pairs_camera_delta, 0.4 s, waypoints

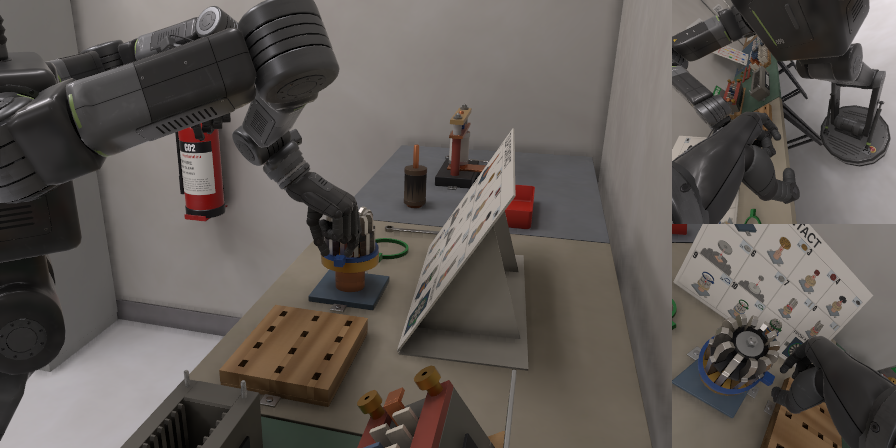R 1 41 1059, 7 94 35, 97 2 -25, 13, tips 15 27 124, 15 67 125, 6 43 74, -10 40 66, -22 39 59. L -249 -164 1225, 1 94 35, 7 -35 93, 30, tips 16 -16 107, 16 -78 108, 6 -43 74, -10 -40 66, -21 -39 59. Base. Camera 1430, -1 -93 -36

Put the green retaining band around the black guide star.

R: position x=+4 y=-99 z=-23 rotation rx=-0.1 ry=+0.0 rz=+0.0 thumb thumb_x=+0 thumb_y=+0 thumb_z=+0 index index_x=+0 index_y=+0 index_z=+0 middle middle_x=+1 middle_y=+0 middle_z=-1 ring ring_x=+0 ring_y=+0 ring_z=+0 little little_x=+1 little_y=+0 little_z=+0 | L: position x=+0 y=+0 z=+0 rotation rx=-0.4 ry=-0.3 rz=+0.0 grip=+1 thumb thumb_x=+0 thumb_y=+0 thumb_z=+0 index index_x=+0 index_y=+0 index_z=+0 middle middle_x=+0 middle_y=+0 middle_z=-1 ring ring_x=+0 ring_y=+0 ring_z=+0 little little_x=+0 little_y=+0 little_z=+0 | base forward=+0 left=+0 turn_left=+0.0
